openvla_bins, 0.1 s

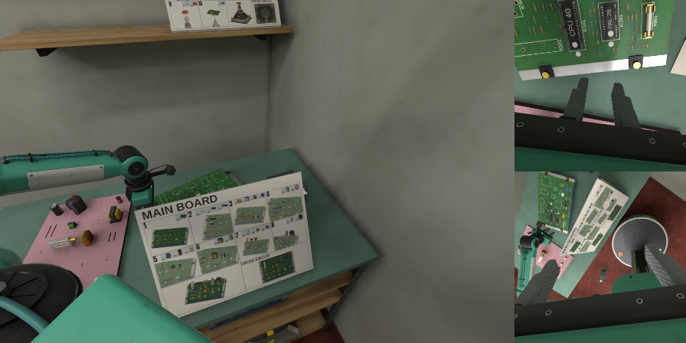R 119 -243 199, -13 65 75, 86 45 -24, 110. L -342 132 740, -1 76 65, 32 62 -72, 30. Base. Camera 1442, 0 -76 -65

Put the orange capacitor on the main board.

128 128 128 128 128 128 255 115 139 115 127 121 122 71 128 128 128
